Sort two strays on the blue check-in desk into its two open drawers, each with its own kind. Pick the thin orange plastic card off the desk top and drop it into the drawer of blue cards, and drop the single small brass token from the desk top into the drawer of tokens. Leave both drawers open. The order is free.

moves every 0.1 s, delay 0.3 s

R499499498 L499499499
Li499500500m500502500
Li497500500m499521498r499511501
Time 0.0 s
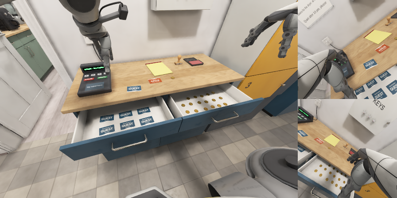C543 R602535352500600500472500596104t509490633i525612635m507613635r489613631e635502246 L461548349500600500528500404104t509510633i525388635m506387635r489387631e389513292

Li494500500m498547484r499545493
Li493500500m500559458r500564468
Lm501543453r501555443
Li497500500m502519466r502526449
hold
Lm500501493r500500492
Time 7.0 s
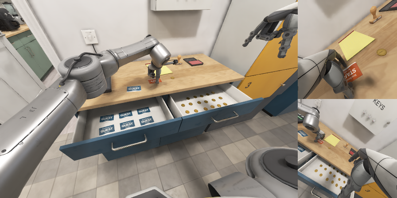C543 R602535352500600500472500596074t509490633i517612634m507547581r489543572e634502246 L510601402500600500529500404034t514484625i516414626m507453580r489456572e453544317

Lt501495497
Lt501495498i500505498
Li500505500
hold
Lt499501503i500501500
Lt500498502i501504499m500500498r500500498
Lt500495501i501507498m500500496r500500497
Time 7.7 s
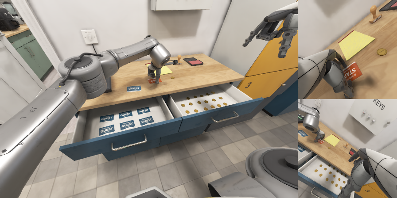C543 R602535352500600500472500596074t509490633i517612634m507547581r489543572e634502246 L509601402500600501529501404029t515480622i516419623m507453580r489456572e453544316

Lt500496501
Lt500495499i501509498m500500497r500500497
Lt500495499m500500497r500500497
Lt500495499m500500497r500500497
Lt500495500i501508498m500500497r500499497
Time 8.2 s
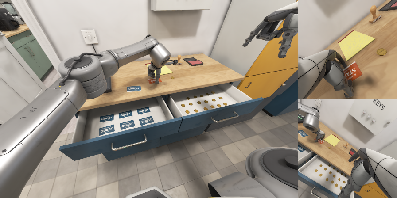C543 R602535352500600500472500596074t509490633i517612634m507547581r489543572e634502246 L509601402500600500529500404028t515480623i517418623m507453576r489456568e453544316

Rt500503501i499497501 Lt500495500m500500497r500499497
R497501502t501506501i499490502 L500499498
R492505506t501509501i499487502 L500495498t500495500m500500497r500499497
R486510512t502510500i500487500 L499489498
R480514517t501509500i500490498 L498482497t500493499m500499497r500499498
R474519523t501509499i500491495 L498477492t501493499i501507499r500499498
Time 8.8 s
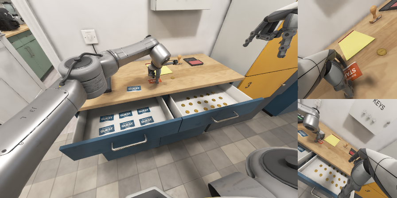C543 R601535353500600500472500596066t509494634i516606635m507547581r489543572e635502247 L510601402500600500529500404028t515480623i517419623m507453571r489455563e453544316

R469524528t502509495i500491492 L497475486t501493499e489491500
R466527531t502510492i500490490 L495480477t501493499r500499499e479491500
R465528532t503510490i501490493 L491487467
R465528533t502510492i500496496 L489494457
R465528533t501504496i500496499 L488497451
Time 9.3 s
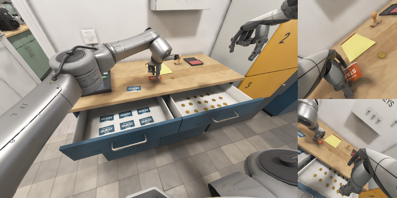C543 R591544363500600499472501596044t512508633i516589631m507547581r489543572e637506260 L509593399500600501528501404029t514481623i517420624m507452568r489454560e450539316

R465528533t500501498e494563567 L487499447
R464528533i500498500e485552560 L486499445
R463527532502499499500t500501500i500499500e479545554 L486499443
R464527532t501503500 L486500443
R466527531i500497499 L487506444
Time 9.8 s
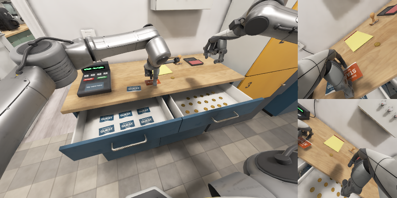C543 R572560382499600499472501596029t514518622i517579624m507547581r489543572e637537298 L504589375500600502528502404029t514481623i517420624m507452568r489453560e428532314

R468526530t500499500i500500499 L488515446e485507498
R473522525t500502500i500501500 L490529457
R477518520 L493542471
R484512514 L496551485
R489508509 L498554494
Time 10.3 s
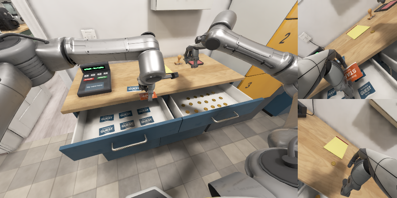C543 R556573397500600500472500596025t515521622i517577623m507547581r489543572e626551316 L498592350500600502528502404029t514481623i517420624m507452568r489453560e419531312

R494503504 L498552501
R497500501 L498547505
L497539505
L498533503e501527500
L498524501e499520500
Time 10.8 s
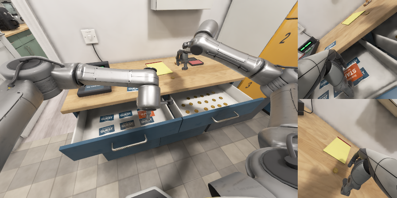C543 R548580405500600500472500596025t515522622i517579623m507547581r489543572e619557324 L496620343499600500529500404029t514481623i517420624m507452568r489453560e420548314

Re498500502 L499517500e500513500
L499508500
L500502499
hold
hold
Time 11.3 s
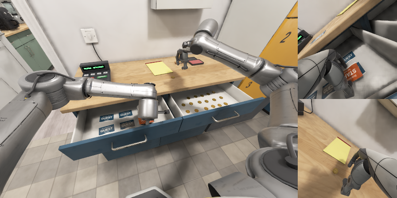C543 R548579405500600500472500596025t515522622i517579623m507547581r489543572e619556324 L495633345500600500528500404029t514481623i517420624m507452568r489453560e420555314

L499499499
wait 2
R499498497
hold
R499498498
hold
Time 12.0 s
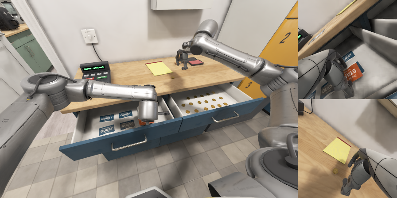C543 R548579405500600500472500596025t515522622i517579623m507547581r489543572e619556324 L495634345500600500528500404029t514481623i517420624m507452568r489453560e420556314

hold
R497503501 Lt501495499i500504499
R494509504 Lt500499500i500501500
R489517507 Lt500500501i500499500
R487523509 Lt500501501
R487526509500500500500 Lt500502502i500498500
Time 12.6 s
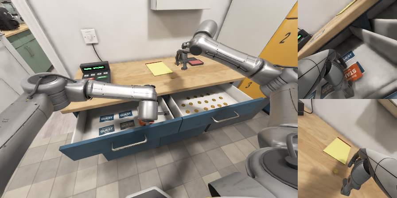C543 R547581406500600500472500596025t515522622i517579623m507547581r489543572e618557325 L495634345500600500528500404029t514481623i517420624m507452568r489453560e420556314

R489526508 Lt499504503i500495503m500501504r500502504
R493524504500499500500 Li499494504m500500506r500501505
R496522502 Lm500500506r500501506
R498518500 Lt500501499i500499501m500500507r500501506
R499514499 Lm500501506r500501505
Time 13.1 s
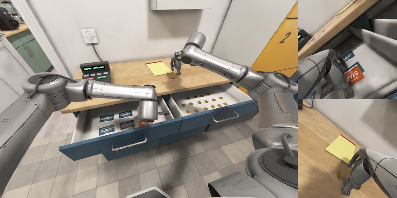C543 R542593410500600500471500596025t515522622i517579623m507547581r489543572e614564327 L495634345500600500528500404033t514484626i517416625m507452570r489454562e420556314

R499510498 Lm500501505r500502504
R499507498 Lr500501503
hold
R499502499
Ri500499501
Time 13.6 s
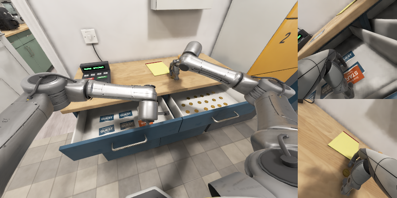C543 R541601410500600500471500596025t515522622i517579623m507547581r489543572e613569327 L495634345500600500528500404036t514485626i517413627m507453579r489456570e420556314

hold
Rt500501500i500500501
hold
Rt500503500i500497500 L499496499
Rt501505500i501496500 L500490499
L500481498
Rt501505500i501496500 L501473497
Rt501504500i500496501 L501464495500499500500
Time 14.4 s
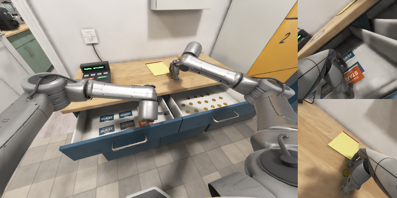C543 R541601411500600500471500596023t515523622i517578623m507547581r489543572e613569327 L495633345500600500528500404036t513485626i517413627m507453580r489457571e420555315

Rt501504500 L501456493
Rt501504500i500496501 L501451493
Rt501504500i501496500 L501449495e497473497
Rt501504500i501496500 L500450498
Rt500504500i500496500 L500454499
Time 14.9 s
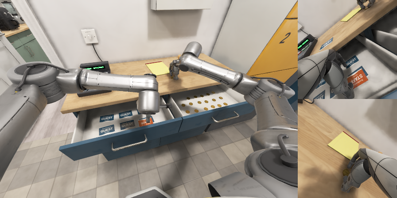C543 R541601411500600500471500596015t516529622i518574623m507547580r489543572e613569327 L496618343500600501529501404036t513485626i517413627m507453580r489457571e419546314

Rt501504501i500496501 L500460499
Rt500501500i499500500 L499467499
Rt500503499i500497499m500500498r500500498 L499476500
Rt500504498i501496498m500500496r500500497 L499483500
Rt500504499i501495499r500500497 L500490499
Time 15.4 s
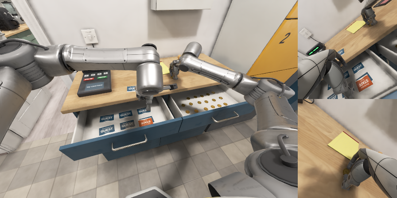C543 R541601411500600500471500596009t517534622i518570623m507547580r489543572e613569327 L496594342500600500529501404036t513485626i517413627m507453580r489457571e418532312

Rm500500497r500500497
Rt500504499m500500497r500500497 L499499499
Rt500504499m500500497r500500497
hold
Rt500505499m500501498r500501498
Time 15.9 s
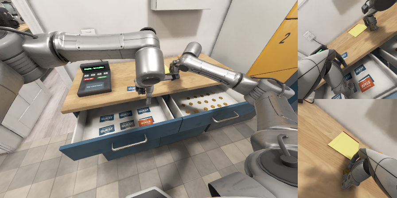C543 R541601411500600500471500596008t517534622i518570623m507547576r489544568e613569327 L496587342500600500529500404036t513485626i517413627m507453580r489457571e418527311

R500501498
R500498498
R500493498
R500485498
R501479498t500505498i501494498m500500499r500501499
R505475494t500505499i501495499m500500498r500501498
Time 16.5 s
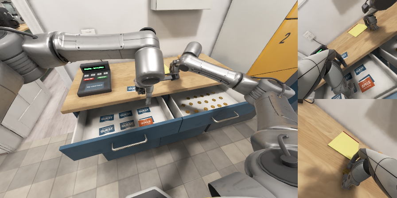C543 R541601410500600500471500596008t517535622i518570623m507548572r489545564e613569327 L496587342500600500529500404036t513485626i517413627m507453580r489457571e418527311

R511475488t500503499i500497499r500501499
R520481481t500503499m500499500
R528490475t500503499i500496499m500500501r500499501
R535495469t500504499i501496498 L500499499
R538497465t500504499i501495498e536479461
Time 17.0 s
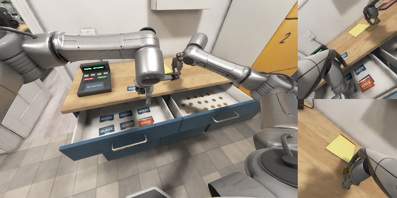C543 R545591407500600500471500596008t517535622i518570624m507548571r489546563e616564326 L496587342500600500529500404036t513485626i517413627m507453580r489457571e418527311

R541499463t500505499i501494498m500500499r500501499e537472454
R543499462t500506498i501494498m500500497r500501498e534465449
R544499461t500507498i501493498e529454444
R544500462t500507497m500501497r500501498e519437442
R542506462t500508497
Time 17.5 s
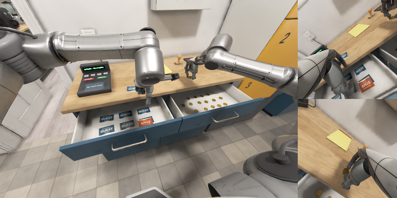C543 R566589389500600501471499596008t517535623i518569624m507548571r489546563e637550302 L496587342500600500529500404036t513485626i517413627m507453580r489457571e417527311

R539515464t500508498i501492497
R530530473t500507498r500500499
R520543482t500507498
R510554491t500507498
R503556497t500505498i501494497
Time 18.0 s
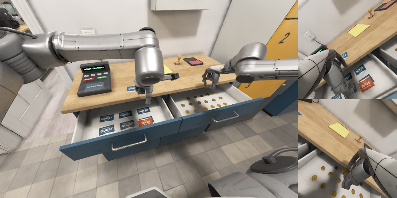C543 R585594373501600500471500596008t517535622i518569624m507549568r489546561e640519279 L496587343500600500529500404036t513485626i517413627m507453580r489457571e417527311

R499552502t500504499i501495498m500499501r500500501
R497545505t500505498m500499502
R497538504t500506498i501494498
R498531502t500507498i501493497m500501500
R499522501t500506498i501494497
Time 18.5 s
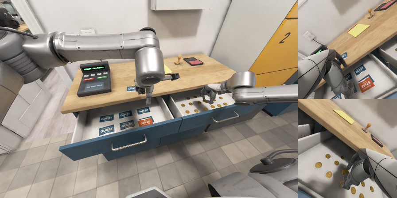C543 R588623372500600499471501596008t517535623i518569624m507548569r489546561e643534283 L496587342499600500529500404036t513485626i517413627m507453580r489457571e417527311

R499514499t500504499i501496498
R500506499t500504499m500499502r500499502
R499501499t500504499m500499503r500499503
R499499499t499504499m500499503
Rt499504499
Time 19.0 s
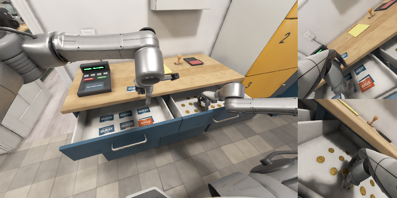C543 R588634373500600500471500596008t517535623i518569624m507549569r489546561e645546285 L496587342500600500529500404036t513485626i517413627m507453580r489457571e417527311

Rt499503499i500497499
Rt500501500i500499500
Rt500499500i500501500m500500499r500500499
hold
Rt500498500i500502500
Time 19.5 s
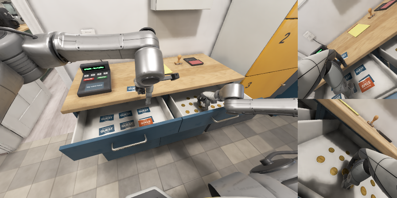C543 R588634373500600500471500596008t517535623i518569624m507548572r489545564e645546285 L496587342500600500529500404036t513485626i517413627m507453580r489457571e417527311

Rt499495499i499504500m500500504r500499503
Rt499492499i499507500m500500506r500499505
Rt499492500i499507500m500500506r500499506
Rt499495500i499504500m500500505r500499505
Ri500501500
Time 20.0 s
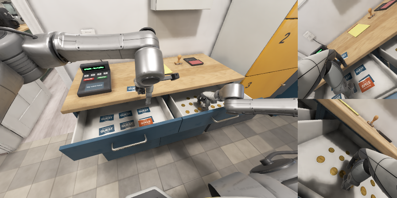C543 R588634373500600500471500596012t516531623i518572624m507548573r489545565e645546285 L496587342500600500529500404036t513485626i517413627m507453580r489457571e417527311

R499498499
R500492499m500500501r500500501
R500485498
R500476496
R501468495
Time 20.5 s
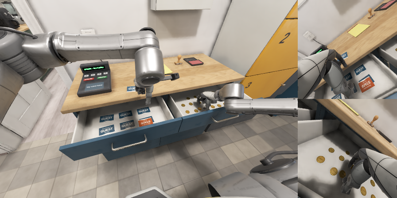C543 R588633373500600500471500596021t515525622i517577624m507547579r489543571e644545285 L496587342499600500529500404036t513485626i517413627m507453580r489457571e417527311

R501460493
R502454492
R501449493
R500447496
R500451498
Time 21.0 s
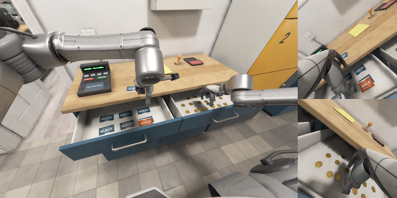C543 R589617371500600500471500596021t515525622i517577624m507547580r489544571e642527281 L496587342499600500529500404036t513485626i517413627m507453580r489457571e417527311

R499456498
R499464498
R499470498
R500479499
R500486499
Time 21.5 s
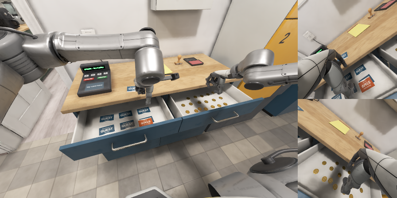C543 R589593370500600500471500596021t515525622i517577624m507547580r489544571e635507273 L496587342499600500529500404036t513485626i517413627m507453580r489457571e418527311

R500493499
hold
hold
hold
hold
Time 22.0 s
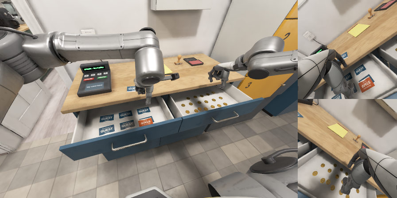C543 R589587370500600500471500596021t515525622i517577624m507547580r489544571e633504271 L496587342499600500529500404036t513485626i517413627m507453580r489457571e417527311

hold
hold
hold
hold
hold
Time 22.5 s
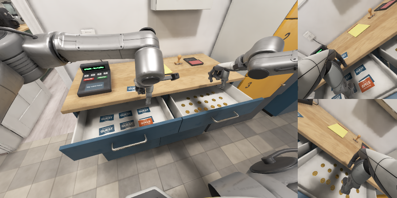C543 R589587370500600500471500596021t515525622i517577624m507547580r489544571e633504271 L496587342500600500529500404036t513485626i517413627m507453580r489457571e417527311

hold
hold
hold
hold
hold
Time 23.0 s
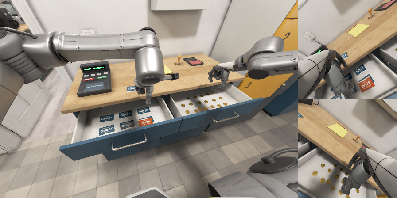C543 R589587370500600500471500596021t515525622i517577624m507547580r489544571e633504271 L496587342500600500529500404036t513485626i517413627m507453580r489457571e417527311

done
